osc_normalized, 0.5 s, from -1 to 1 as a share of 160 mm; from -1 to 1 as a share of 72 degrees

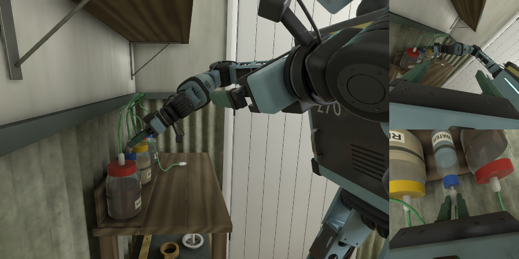R 645 -242 197, 81 2 -59, -1 100 2, 14. L 409 145 398, 18 -98 -7, -88 -19 43, 110. Base. Camera 548 502 399, -15 -97 -21, -99 15 0

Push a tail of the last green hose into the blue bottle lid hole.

[-0.003, 0.004, -0.037, 0.000, 0.000, 0.000, 1.00, 0.000, 0.000, 0.000, 0.000, 0.000, 0.000, -1.00, 0.000, 0.000, 0.000]
